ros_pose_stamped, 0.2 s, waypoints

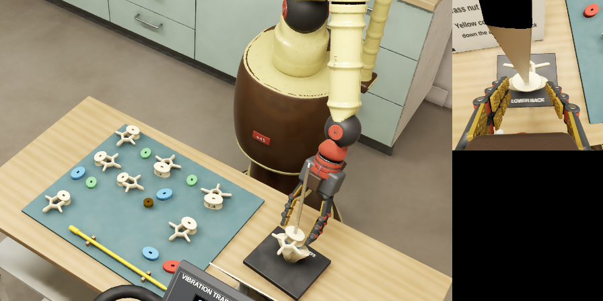R 528 306 123, 40 -4 -91, -8 -100 1, 66. Base. Camera 1500 678 1417, -60 -37 -72, -57 82 5
pose: {position: {x: 0.5279, y: 0.3058, z: 0.1228}, orientation: {x: 0.977, y: -0.040, z: 0.207, w: 0.013}}
gripper: {position: 0.0657}
base: {forward: 0.0000, left: 0.0000, turn_left: 0.000}

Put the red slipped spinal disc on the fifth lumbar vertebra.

pose: {position: {x: 0.4922, y: 0.3049, z: 0.1392}, orientation: {x: 0.979, y: -0.023, z: 0.202, w: 0.009}}
base: {forward: -0.0001, left: 0.0000, turn_left: 0.000}
